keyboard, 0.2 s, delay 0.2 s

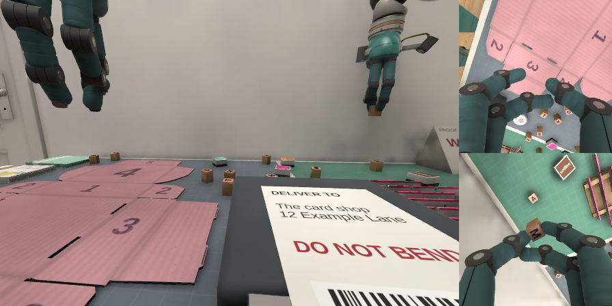R 347 -39 419, -1 100 0, -50 -1 -87, 0, tips 0 -14 145, 12 14 147, -12 -12 127. L -147 -27 178, -2 100 -3, -38 2 92, 7, tips 0 21 145, 12 -20 146, -12 13 126. Base. Camera 125, 0 19 98, 100 0 0

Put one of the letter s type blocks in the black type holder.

R> d1 f1 s5 e2 L> a3 f2 w4 e1
